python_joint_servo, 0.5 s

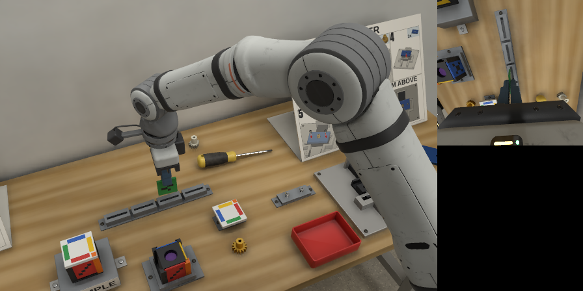R joints -41 36 90 0 55 -55, 502 386 895, 0 -1 -100, 99 10 0, 3. Torso joints 430. Camera -118 400 1584, 70 -15 -69, -21 -98 0
arm.servo_j([-0.720, 0.624, 1.566, -0.003, 0.957, -0.953])
arm.gripper.move(0.003)
torso.move(0.430)

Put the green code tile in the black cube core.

arm.servo_j([-0.856, 0.464, 1.714, -0.002, 0.971, -0.007])
arm.gripper.move(0.000)
